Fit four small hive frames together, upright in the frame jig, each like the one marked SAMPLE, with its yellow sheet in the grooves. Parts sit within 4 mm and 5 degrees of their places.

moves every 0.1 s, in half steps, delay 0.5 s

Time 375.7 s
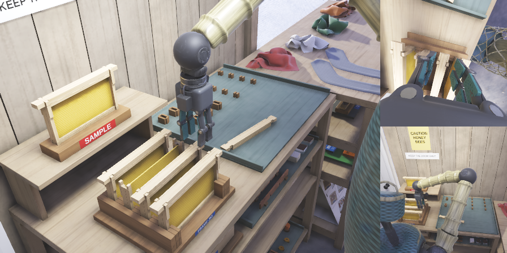C533 R498643462501600501577499436045e590538527

R564520585502508499500e589526537
R564522585501508497500e590530535
R564526585501506497500e591534534
R565530583502506499500e589536528
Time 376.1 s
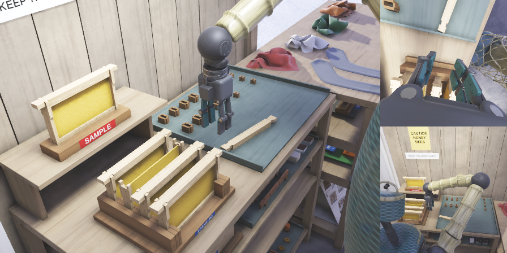C533 R512647481502600501574499433045e609542539

R562534580502506499500e583538525
R549540566e564536520
R533546545502502499500e535532515
R518544525502502499500
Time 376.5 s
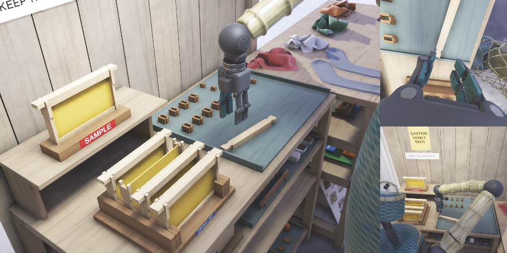C533 R527652500502600501571499429045e629549547

R506534508
R500520500
R499510498
hold
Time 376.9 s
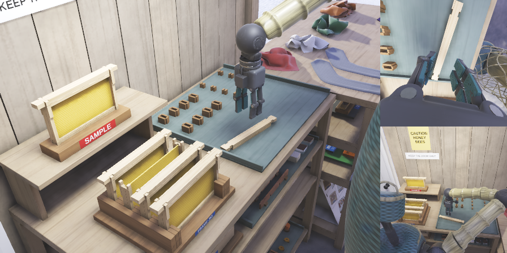C533 R539660515502600501568499427045e644558552

hold
hold
hold
hold
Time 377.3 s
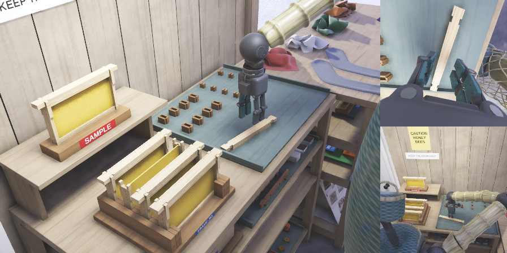C533 R540666517503600501568499426045e643559552

hold
R497500499
hold
R499498498
hold
R500500500
R500510500
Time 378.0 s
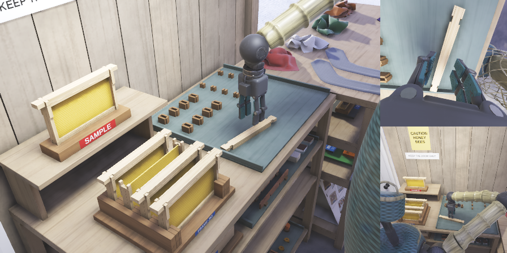C533 R540667517502600501568499426045e643559552

R499520498
R499532498
R500544500e484520509
R500548500e483522512
